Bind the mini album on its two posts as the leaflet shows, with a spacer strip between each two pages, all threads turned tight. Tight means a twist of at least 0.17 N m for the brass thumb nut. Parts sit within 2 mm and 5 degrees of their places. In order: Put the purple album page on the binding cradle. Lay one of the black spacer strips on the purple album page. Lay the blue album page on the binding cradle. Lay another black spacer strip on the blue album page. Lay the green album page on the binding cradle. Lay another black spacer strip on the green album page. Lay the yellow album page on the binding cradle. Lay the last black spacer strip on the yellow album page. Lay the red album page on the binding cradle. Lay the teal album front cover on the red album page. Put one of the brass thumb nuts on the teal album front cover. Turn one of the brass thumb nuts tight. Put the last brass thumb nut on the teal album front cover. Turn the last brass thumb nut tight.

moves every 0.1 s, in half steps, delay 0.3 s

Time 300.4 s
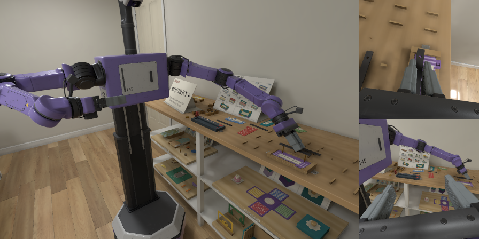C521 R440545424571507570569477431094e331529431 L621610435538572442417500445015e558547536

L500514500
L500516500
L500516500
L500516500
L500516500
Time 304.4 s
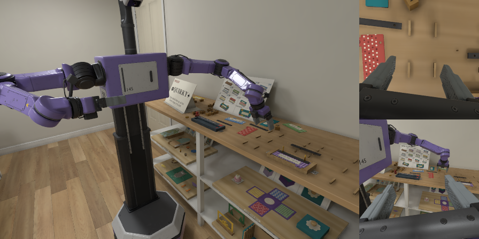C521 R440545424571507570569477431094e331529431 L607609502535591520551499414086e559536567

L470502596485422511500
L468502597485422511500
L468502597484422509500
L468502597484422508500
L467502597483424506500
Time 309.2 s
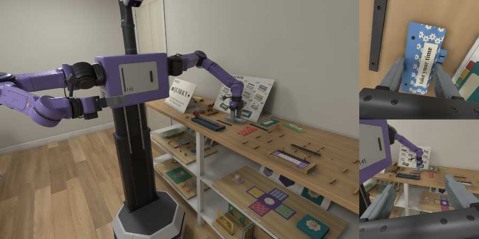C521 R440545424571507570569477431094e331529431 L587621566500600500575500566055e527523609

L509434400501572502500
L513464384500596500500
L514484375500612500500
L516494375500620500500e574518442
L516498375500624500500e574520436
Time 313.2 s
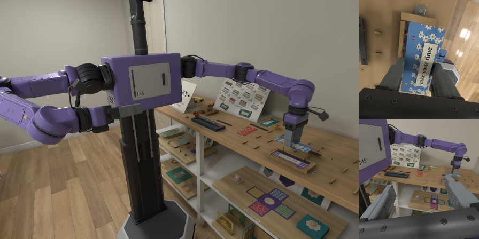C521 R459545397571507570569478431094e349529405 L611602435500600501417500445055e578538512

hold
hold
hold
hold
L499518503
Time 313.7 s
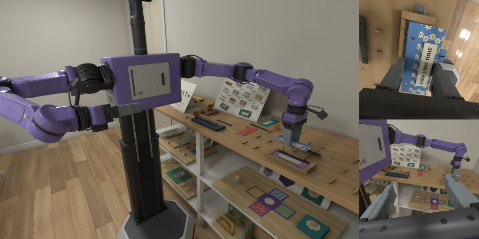C521 R458545398571507570569477431094e349529405 L610602436500600501417500445055e578538513

L498538501
L499554498
L497556499
L500540500
hold
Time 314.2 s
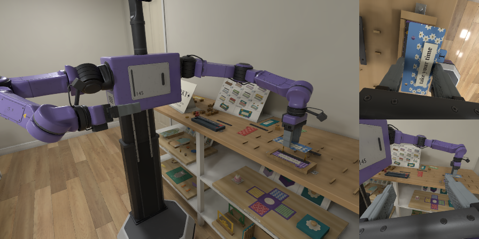C521 R458545398571507570569477431094e349529405 L610606436500600501417500445055e578539512

hold
hold
hold
hold
L503500503
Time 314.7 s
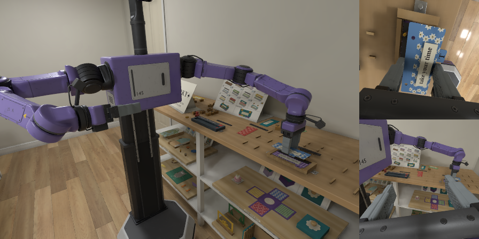C521 R458545398571507570569477431094e349529405 L610611436500600500417500445055e577541511

L506502504
L509502508
L509504508
L511502509
L511504509
L511504509
L509506508
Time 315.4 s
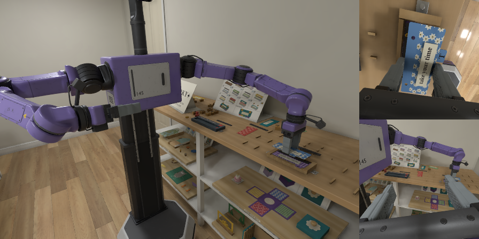C521 R458545398571507570569477431094e349529405 L611611437500600500417500445055e577541512

L506508506
L503512503
L503514501
L500514500
L500514500
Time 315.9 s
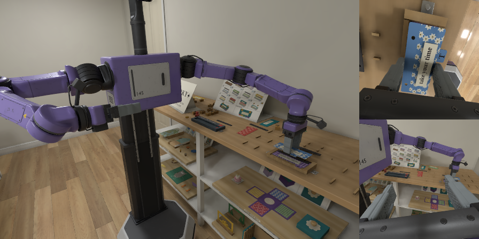C521 R458545398571507570569477431094e349529405 L613612438500600500417500445055e577541512

L500514500
L500514500
L500514500
L500516500
L500516500
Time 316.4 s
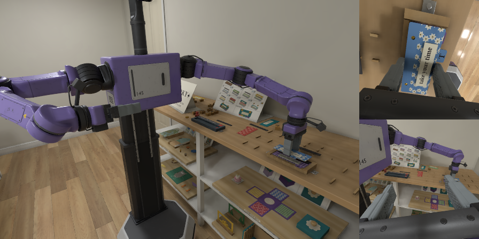C521 R458545398571507570569477431094e349529405 L613615438500600500417500445055e577543512

L500516500
L500514500
L500514500
L500514500
L500516500
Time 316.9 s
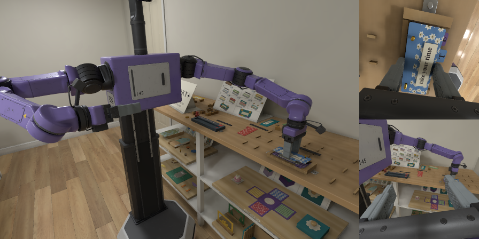C521 R458545398571507570569477431094e349529405 L613618438500600500417500445055e577544511

L500514500
hold
L500506500
hold
hold
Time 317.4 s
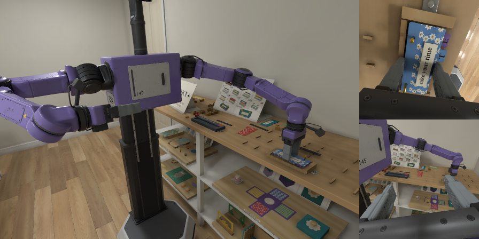C521 R458545398571507570569477431094e349529405 L613621438500600500417500445055e576545510

L501502502500500500510
L501502502501500502508
L501502502
hold
L498498501
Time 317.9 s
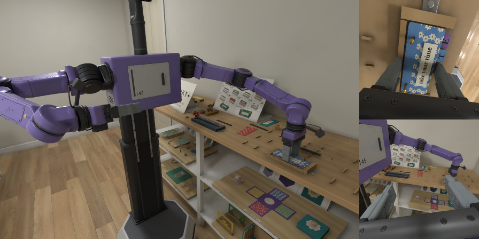C521 R458545398571507570569477431094e349529405 L613621438500600500417500445064e576545510

L501482504500500500500
L507462508499500498483
L522442522494500496500
L536436539484500490500
L553446558471500482500
L562460572457500472495
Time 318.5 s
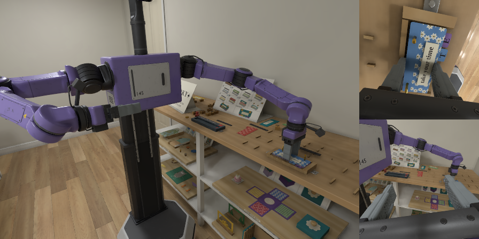C521 R458545398571507570569477431094e349529405 L614619439500600500417500445049e577543512

L566474579446500465500
L563482576441500462500
L559486571441500462500
L555488566444500464500
L552494561450500468500
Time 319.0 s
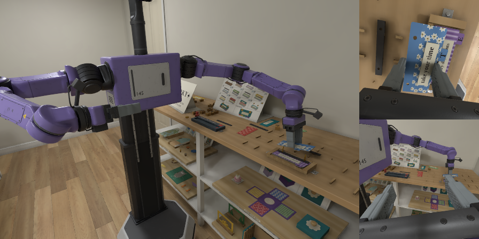C521 R458545398571507570569477431094e349529405 L624610450515597479417501445049e577539537

L545500555455500473500
L538508546463500476500
L531514538473500482500
L521514525483500487500
L511510515
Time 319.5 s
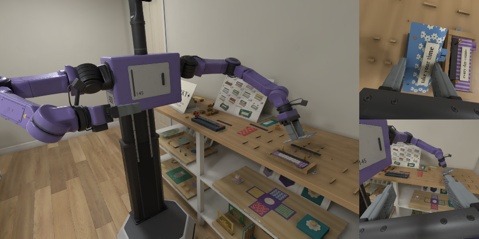C521 R458545398571507570569477431094e349529405 L634609462534579449417500445049e571533554

hold
hold
hold
L500500500
L500498500
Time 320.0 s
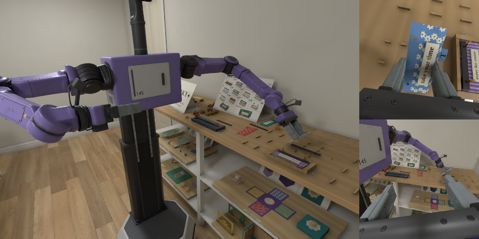C521 R458545398571507570569477431094e349529405 L637611466539571441417500445049e570532556

L499486496503500503500
L495472491509500508500
L485460480518502515500
L470456466528502522500
L457466451534502527500
L450478443541502529500
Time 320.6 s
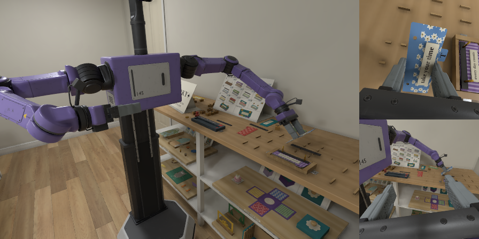C521 R458545398571507570569477431094e349529405 L637608465537574444417500445049e570532556

L446490438542500531500e529536421
L444498438544500532500e530540406
L442502439544500532500e528536394
L440506438544500532500
L438504434544502532500
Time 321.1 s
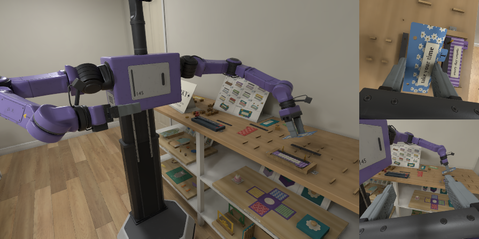C521 R458545398571507570569477431094e349529405 L628604455521591464416498446049e575536545

L436506433542502531500
L436508435537502528500
L443514441530500522500
L455524454520500515500
L469530468
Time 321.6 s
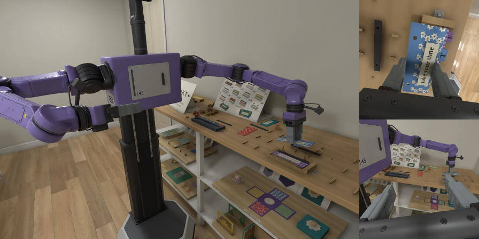C521 R458545398571507570569477431094e349529405 L617606443501599490416495445049e578540523

L482526483
hold
hold
hold
hold
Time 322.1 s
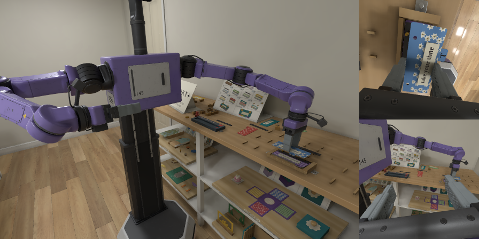C521 R458545398571507570569477431094e349529405 L610610437495600499417495445049e577542512

hold
L503500501
L506502504
L508504506
L511504507
L511504509
L511504509501500502500
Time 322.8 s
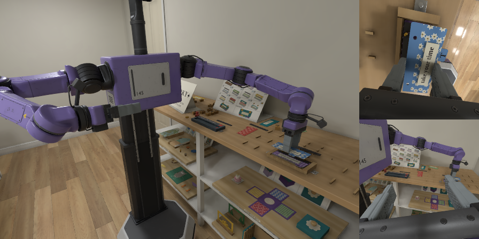C521 R458545398571507570569477431094e349529405 L611610437495600498417495445049e577542512

L511504509
L509506508
L508508506498500501500
L506512504
L504512505
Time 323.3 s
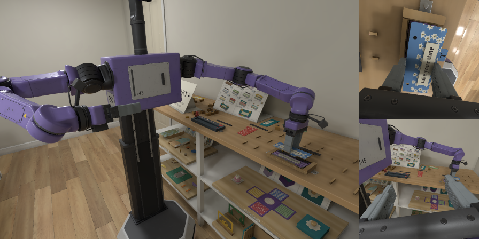C521 R458545398571507570569477431094e349529405 L613611438494600499417494445049e577542512

L503514503
L501514502
L500514500
L499514498
L500514500
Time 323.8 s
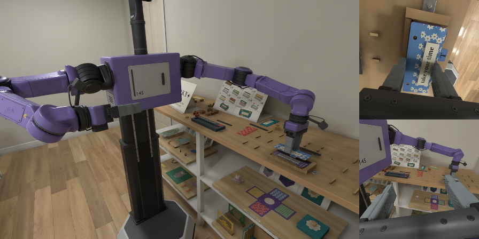C521 R458545398571507570569477431094e349529405 L614614439494600498417494445049e577543512

L500514500
L500514500
L500514500
L500514500
L500514500
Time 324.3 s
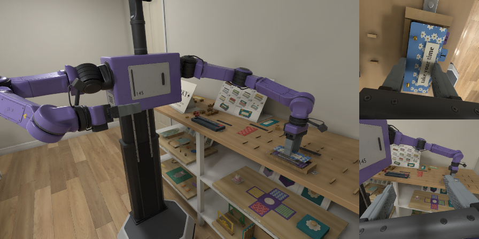C521 R458545398571507570569477431094e349529405 L614616439494600498417494445049e577544512

L500514500
L500514500
L500514500
L500512500
hold
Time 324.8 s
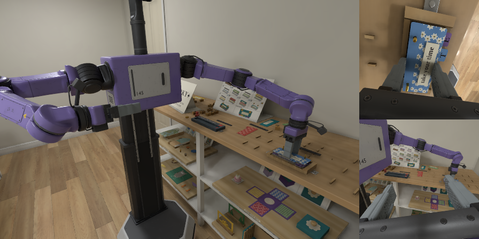C521 R458545398571507570569477431094e349529405 L614619439494600498417494445049e576545511

hold
hold
hold
L501504502502500499512
hold
hold
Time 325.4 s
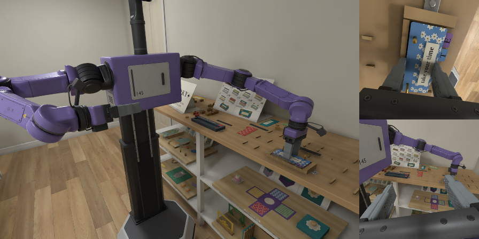C521 R458545398571507570569477431094e349529405 L614620439494600497417493445049e576546511

L500502500
L501492502
L504474505
L514454517497500497500
L530440532489500493500
L545444548478500484500
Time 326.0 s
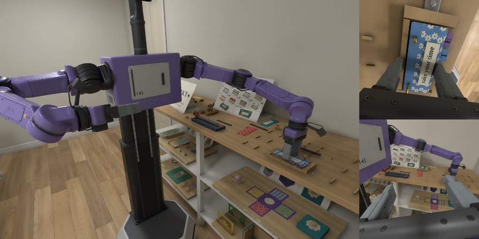C521 R458545398571507570569477431094e349529405 L614620439494600498417494445061e576545511

L557456564464498474500
L563470570453498465485
L563480572446496459500
L560484569444498457500
L555488566444498457500
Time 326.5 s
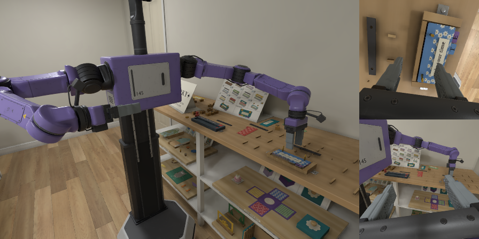C521 R458545398571507570569477431094e349529405 L622611448505598483416495445046e578541528

L552492561450498462500
L546498557455498466500
L541504550461498471500
L533512542469498476500
L525514530477500482500
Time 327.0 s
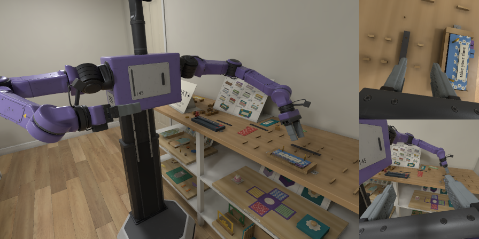C521 R458545398571507570569477431094e349529405 L633609460530583453417499445046e572535551

L514512518486500490500
hold
hold
hold
hold
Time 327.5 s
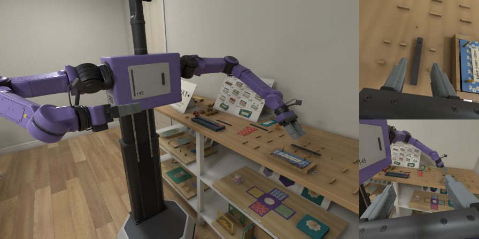C521 R458545398571507570569477431094e349529405 L637611466539571441417500445046e570532556

hold
L508510485500500500480
L518522471
L526536458
L531542454
L527544460e515548451
